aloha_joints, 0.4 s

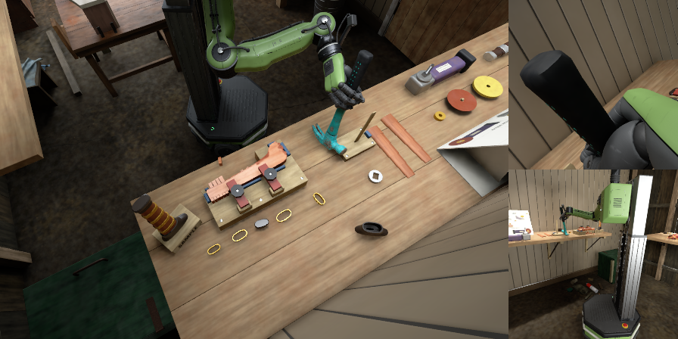R joints 3 65 112 -92 146, 491 -577 1016, 77 -38 -52, -42 -91 5, 0, tips 15 44 121, 21 50 125, 5 47 124, -13 62 121. Torso joints 650. Base. Camera 225 -1097 1623, -3 43 -90, 100 5 -1
[0.048, 1.136, 1.959, -1.611, 2.545, 0.00, 0.015, 0.044, 0.121, 0.021, 0.050, 0.125, 0.005, 0.047, 0.124, -0.013, 0.062, 0.121, 0.650, 0.000, 0.000, 0.000]

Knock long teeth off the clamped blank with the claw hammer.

[0.088, 1.117, 1.931, -1.648, 2.534, 0.00, 0.019, 0.069, 0.108, 0.019, 0.029, 0.115, 0.005, 0.038, 0.120, -0.013, 0.059, 0.120, 0.650, 0.000, 0.000, 0.000]
